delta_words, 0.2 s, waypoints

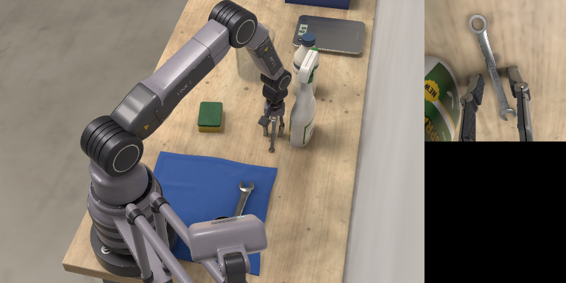R 120 1197 1128, 0 100 0, -99 0 13, 29. Camera 1213, -3 74 68, 100 4 0

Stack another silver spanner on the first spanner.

R tipaway 0 close 29
